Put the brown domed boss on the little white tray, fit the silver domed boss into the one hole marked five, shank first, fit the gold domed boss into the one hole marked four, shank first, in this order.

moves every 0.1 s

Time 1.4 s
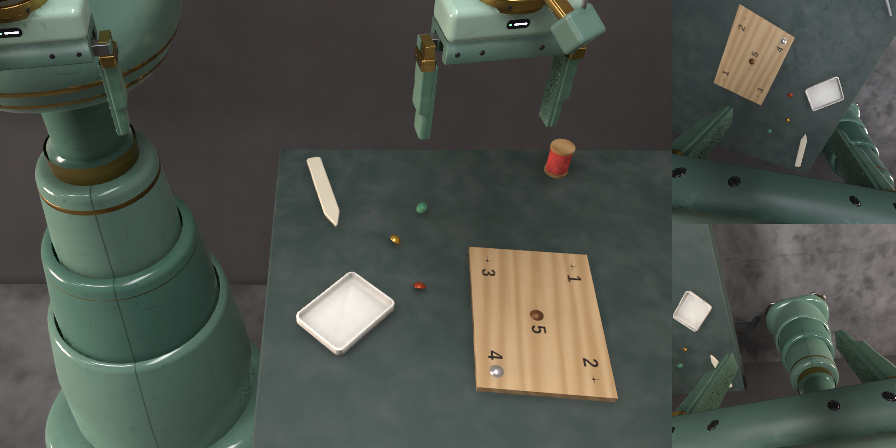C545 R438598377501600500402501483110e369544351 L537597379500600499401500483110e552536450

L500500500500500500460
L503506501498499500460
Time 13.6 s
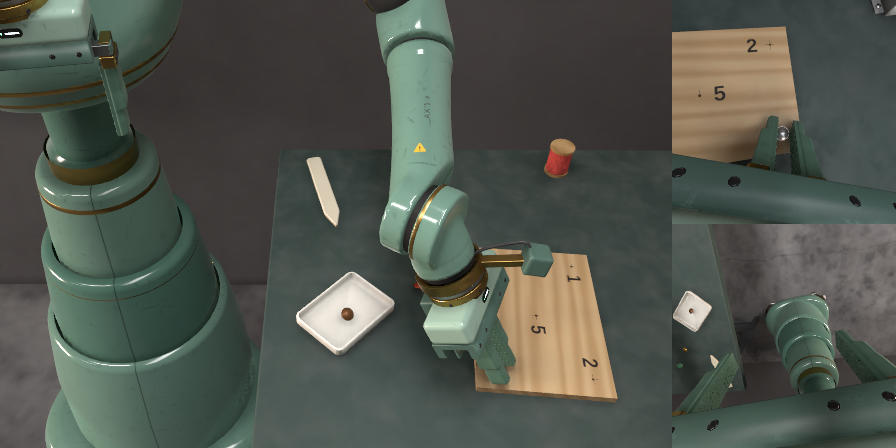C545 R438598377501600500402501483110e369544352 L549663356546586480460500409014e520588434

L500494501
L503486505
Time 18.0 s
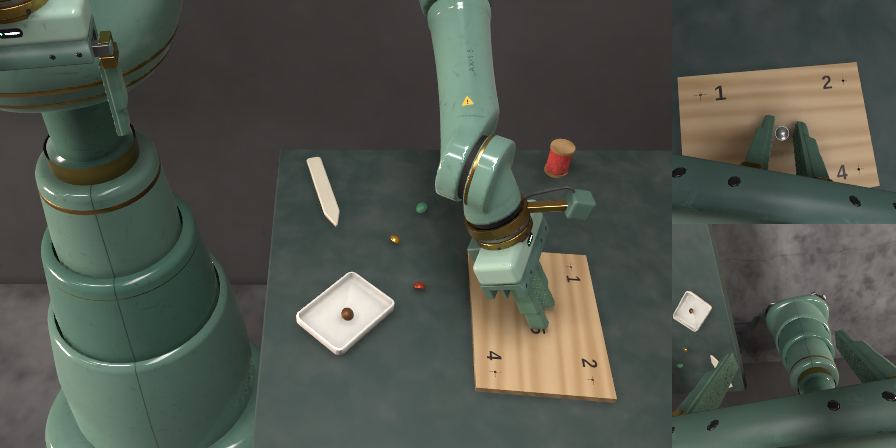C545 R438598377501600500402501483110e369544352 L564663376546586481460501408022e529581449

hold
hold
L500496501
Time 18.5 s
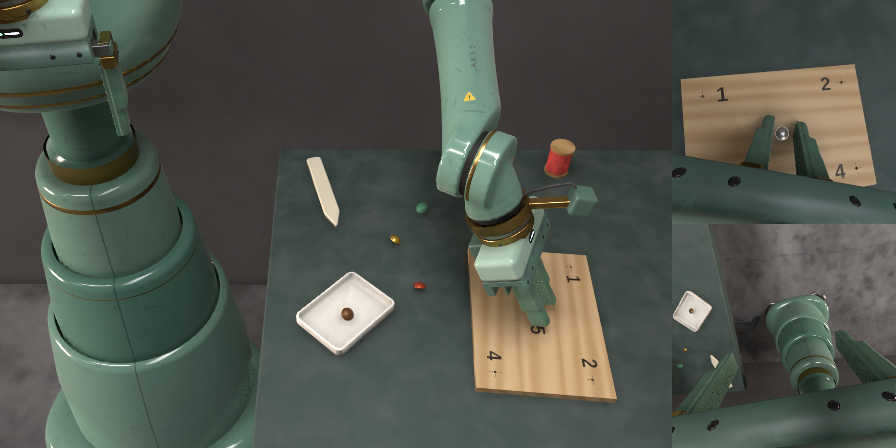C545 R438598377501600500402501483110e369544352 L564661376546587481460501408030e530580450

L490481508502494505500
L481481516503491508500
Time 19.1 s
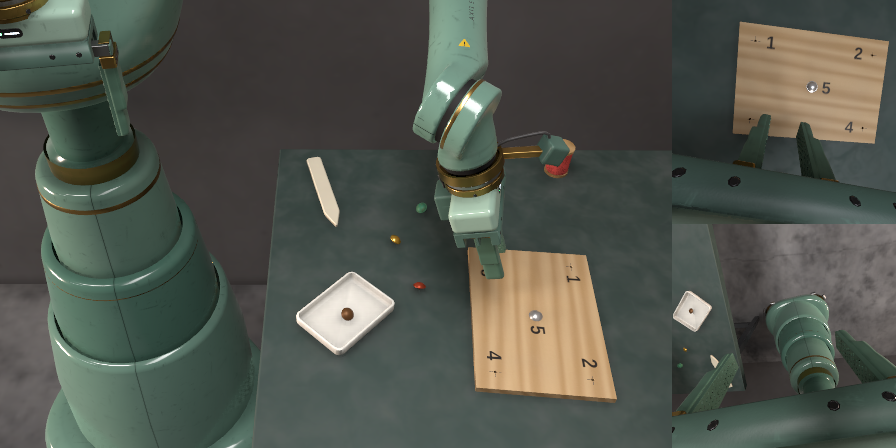C545 R437598377501600500402501483110e369544352 L548653389530595494482500402030e532577460

L466504530502487512500
L466507529502487512500
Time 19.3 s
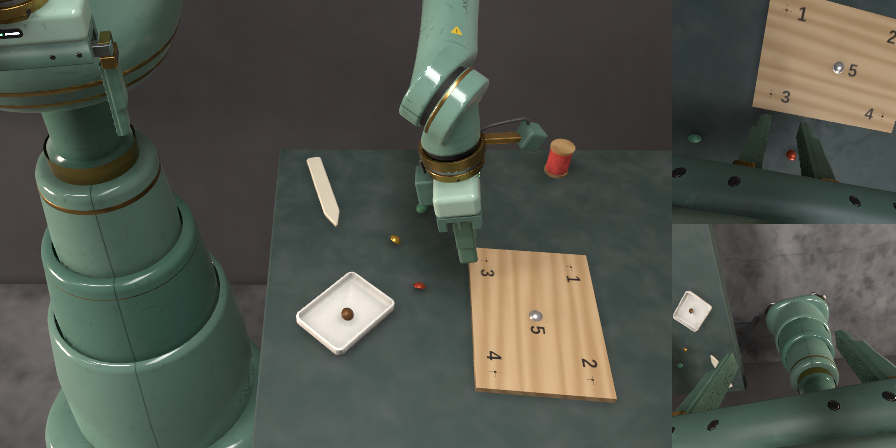C545 R438598377501600500402501483110e369544352 L541654395522597498492500400030e532576464

L466510528501487512500
L469514527500487512500
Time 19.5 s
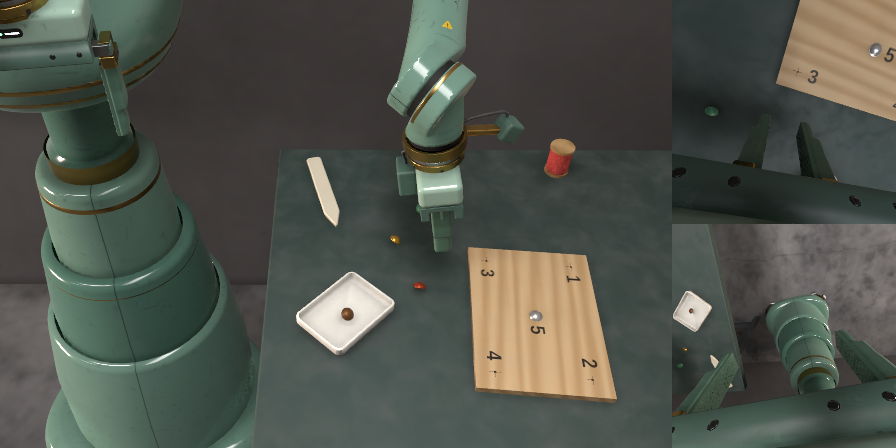C545 R438598377501600500402501483110e369544352 L533656401514599500502500400030e530576469

L473517524500488511500
L481518516500490509500
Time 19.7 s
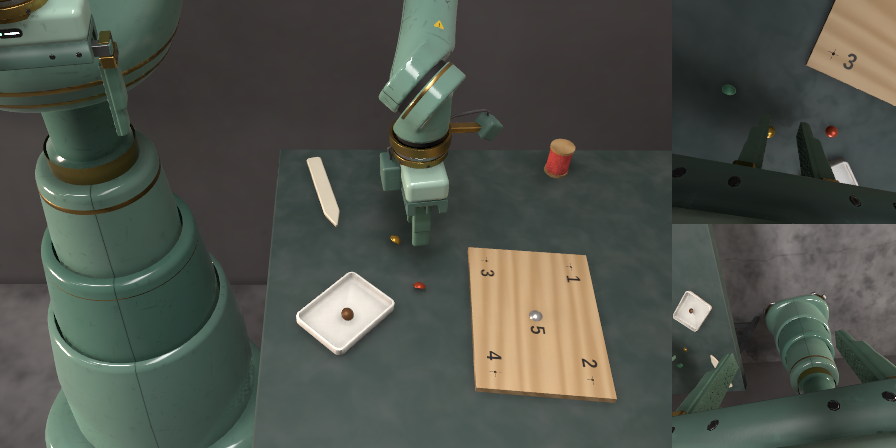C545 R438598377501600500402501483110e369544352 L527660406505600501511500401030e528576473

L489516509499493507500
L495509504
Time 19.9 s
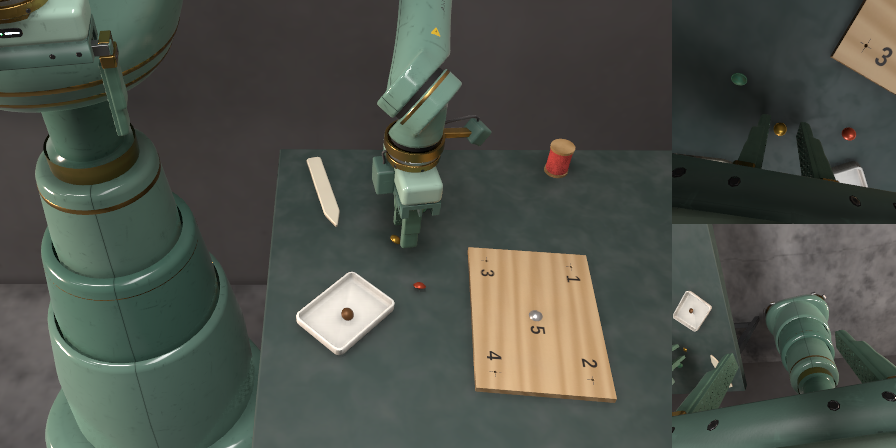C545 R438598377501600500402501483110e369544352 L525664408499600500517500401030e526578474

L498503501500499501500
hold
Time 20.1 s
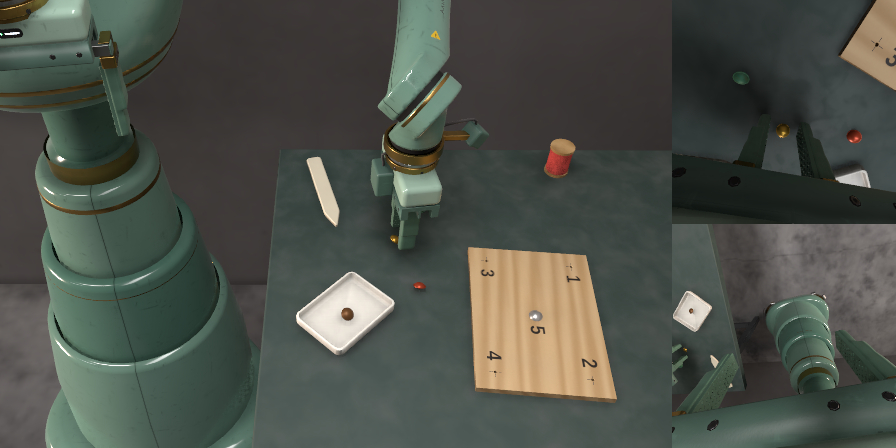C545 R438598377501600500402501483110e369544352 L524664409499600500518500402030e525578474

hold
hold
L501501500500499500500
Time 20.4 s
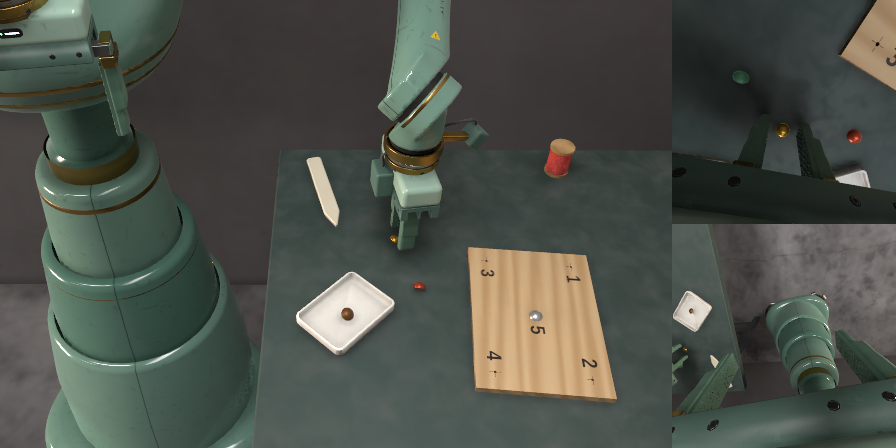C545 R438598377501600500402501483110e369544352 L524664409499600500518500402030e525578474

L501502500500498499500
L500503500
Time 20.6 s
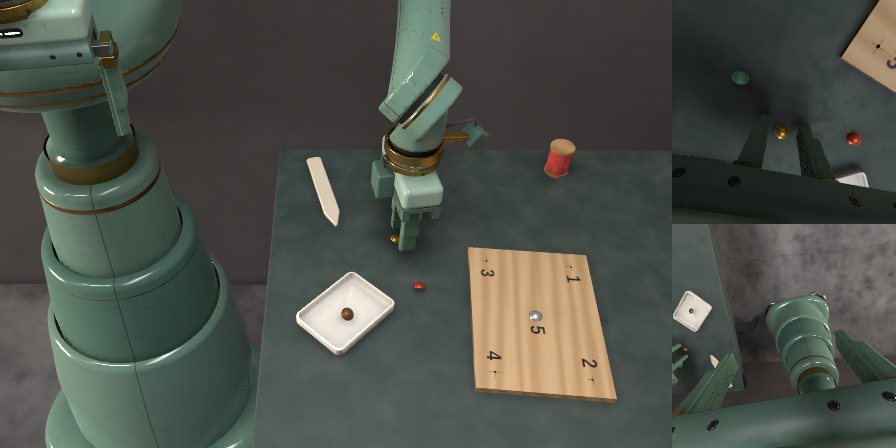C545 R438598377501600500402501483110e369544352 L524665408499600500519500402030e525579474

L500503500
hold
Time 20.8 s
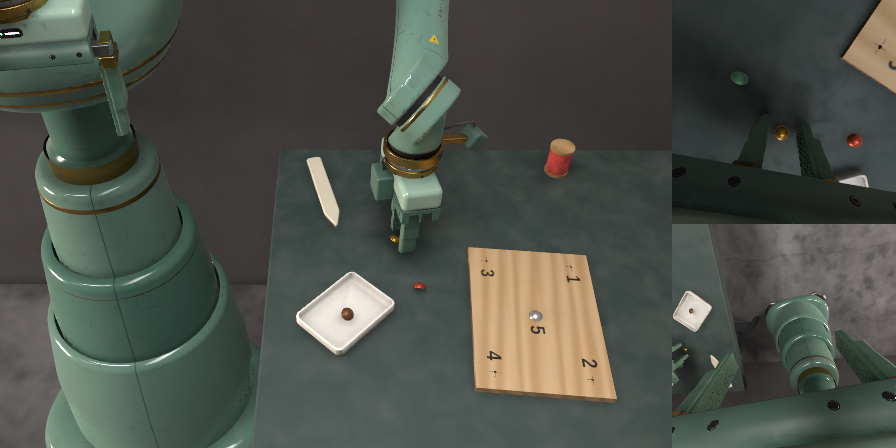C545 R438598377501600500402501483110e369544352 L524666408499600500520500402030e525579474

hold
L500500501500500500479
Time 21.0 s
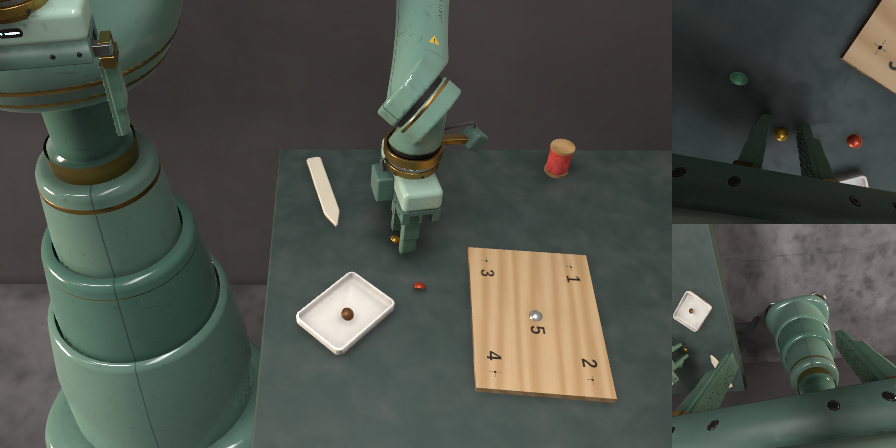C545 R438598377501600500402501483110e369544352 L524666408499600500520500402030e525579474

hold
hold
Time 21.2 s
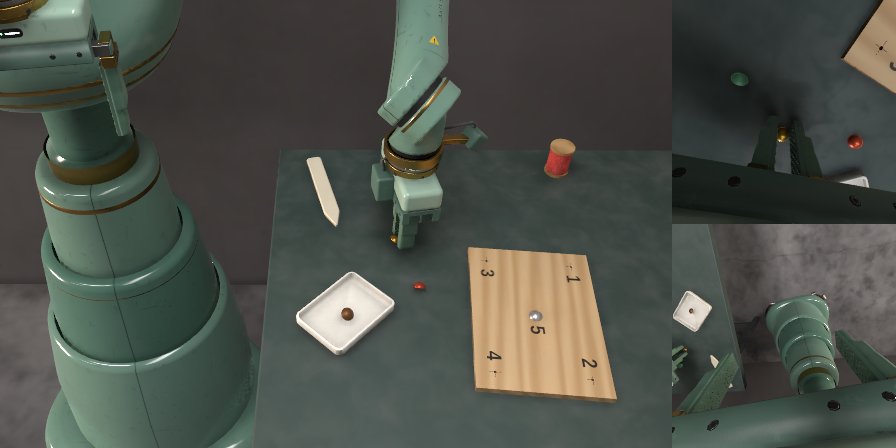C545 R438598377501600500402501483110e369544352 L524666409499600500520500402014e525579474

hold
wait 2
L499497500
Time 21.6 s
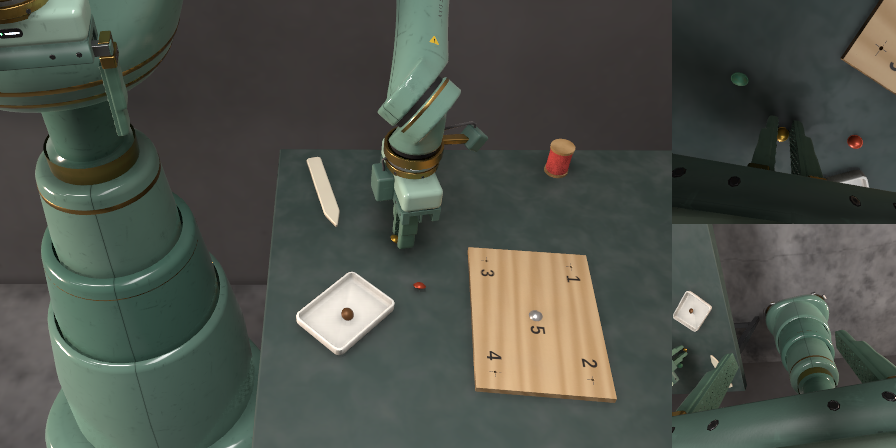C545 R438598377501600500402501483110e369544352 L524666409499600500520500402014e525579474

L500492499
L502485495500500498500
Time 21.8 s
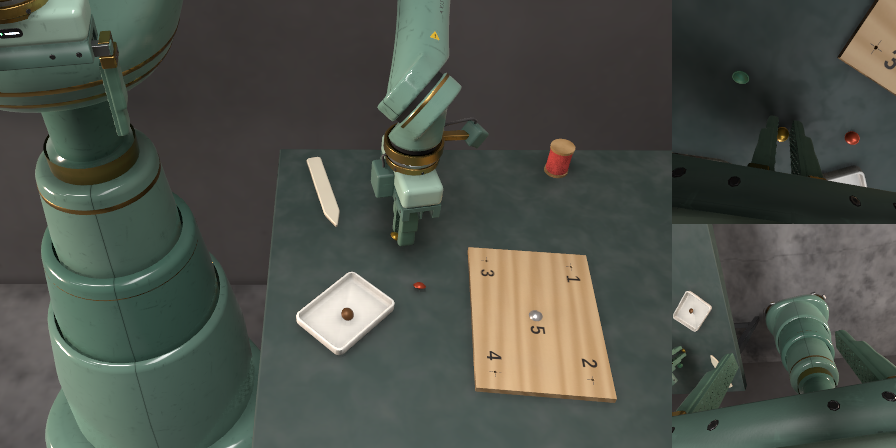C545 R438598377501600500402501483110e369544352 L525664408500600500520500402014e525578474

L505479489501499495500
L511479476503499492500
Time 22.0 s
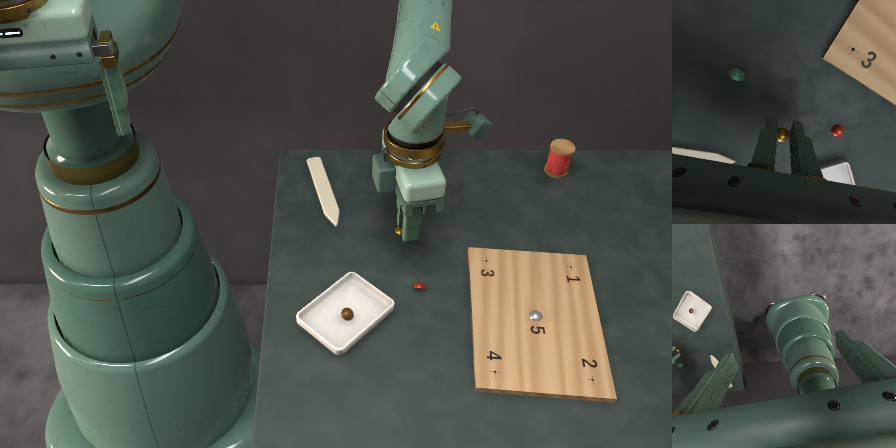C545 R438598377501600500402501483110e369544352 L526659405505600501520500402014e527577473

L517482465504499489500
L520486459503499488500
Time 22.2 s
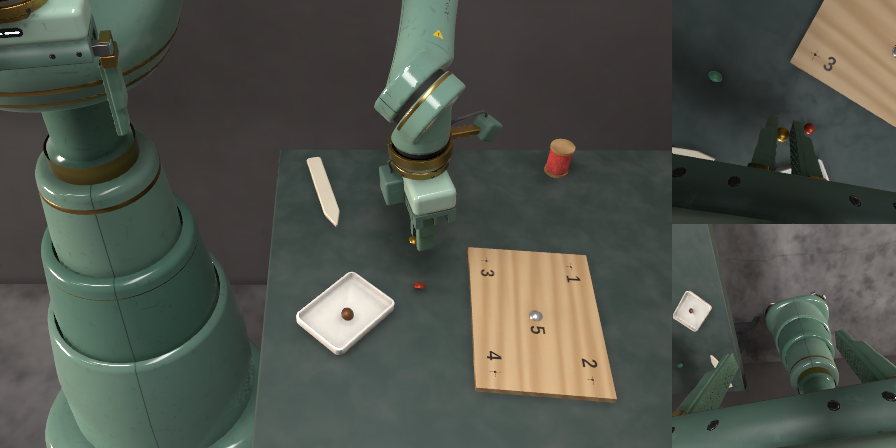C545 R438598377501600500402501483110e369544352 L530655396513599504521502402014e528580466

L520490457503499488500
L520493456503498488500
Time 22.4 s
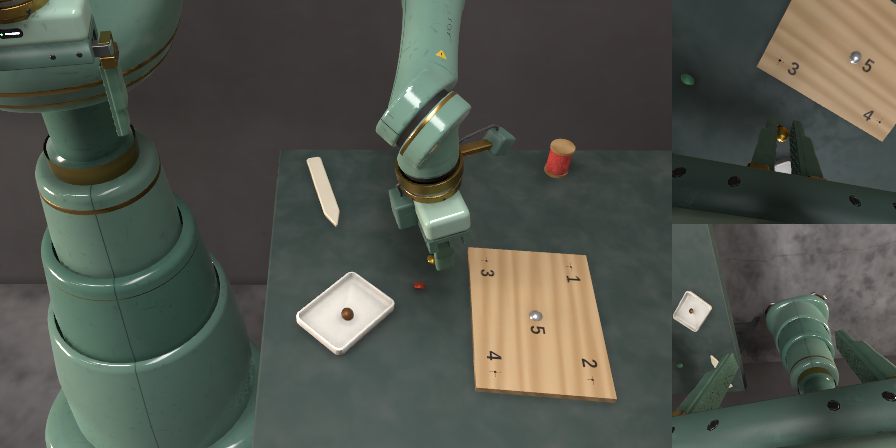C545 R438598377501600500402501483110e369544352 L535653387522597507523502403014e527583456

L520496456503498488500
L520499457503499488500
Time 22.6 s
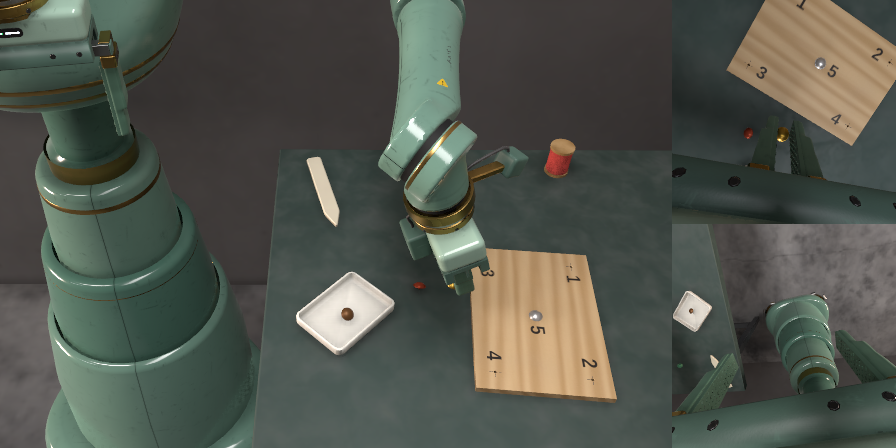C545 R438598377501600500402501483110e369544352 L540653377530595511525503403014e524586445

L520502457503499488500
L519506459502499489500
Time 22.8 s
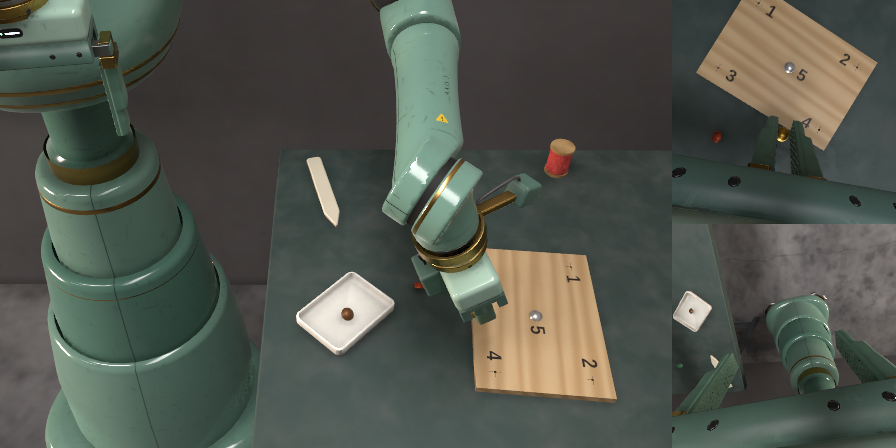C545 R438598377501600500402501483110e369544352 L544654368537592514526504404014e521587434

L517510463502500490500
L512513474502500492500
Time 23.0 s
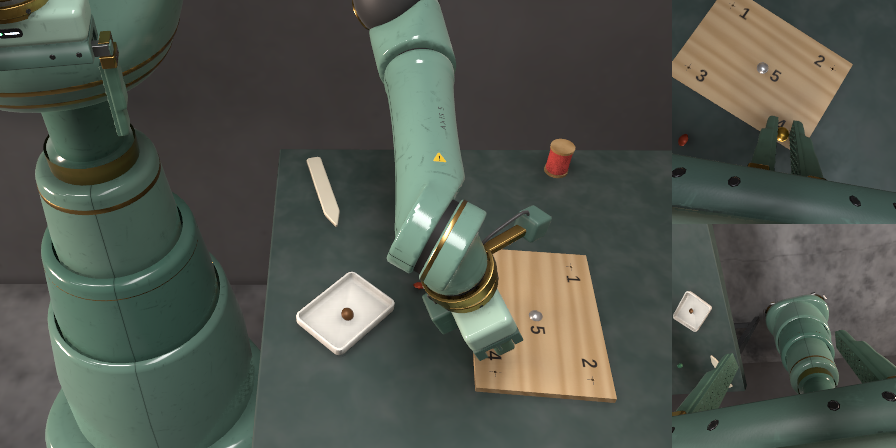C545 R438598377501600500402501483110e369544352 L548656360543589517527505404014e517586422

L507513485501500494500
L503508494
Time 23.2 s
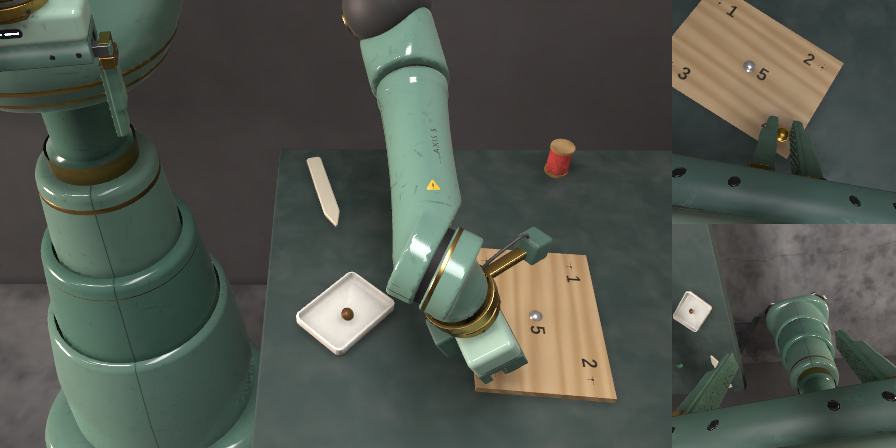C545 R438598376501600500402501483110e369544352 L549659358547587518527505404014e514585416

L500503500499501499500
hold
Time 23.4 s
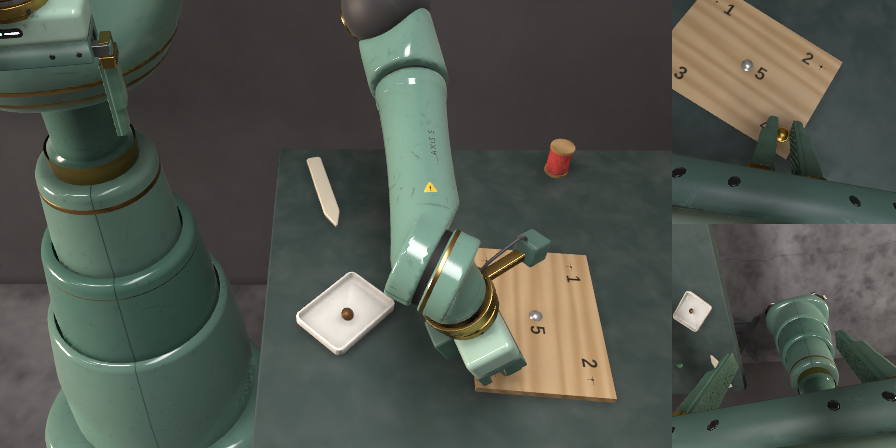C545 R438598377501600500402501483110e369544352 L549659358547587516527504404014e514585416

hold
hold
